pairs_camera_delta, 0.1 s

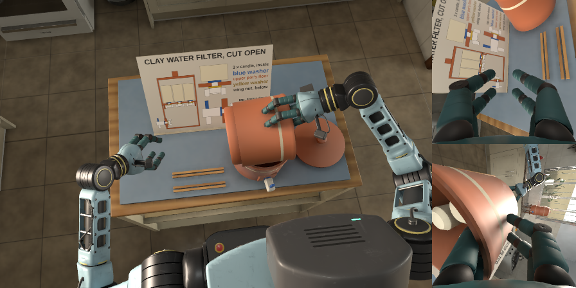R 138 -65 833, -88 27 40, -46 -23 -86, 0, tips 18 -5 131, 19 11 130, -19 11 130, -19 -6 130. L -182 11 967, 51 -31 80, 12 95 29, 27, tips 19 22 131, 19 -22 131, -19 -22 131, -19 22 131. Base. Camera 1941, 0 -32 -95

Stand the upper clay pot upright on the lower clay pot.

R: position x=-21 y=+1 z=-10 rotation rx=+0.9 ry=+6.2 rz=-2.1 grip=-1 thumb thumb_x=+0 thumb_y=+23 thumb_z=-14 index index_x=+0 index_y=-31 index_z=-20 middle middle_x=+0 middle_y=-30 middle_z=-18 ring ring_x=+0 ring_y=+31 ring_z=-23 | L: position x=+0 y=+0 z=+0 rotation rx=+0.0 ry=+0.1 rz=+0.0 grip=+1 thumb thumb_x=+0 thumb_y=+0 thumb_z=+0 index index_x=+0 index_y=+0 index_z=+0 middle middle_x=+0 middle_y=+0 middle_z=+0 ring ring_x=+0 ring_y=+0 ring_z=+0 | base forward=+0 left=+0 turn_left=+0.0
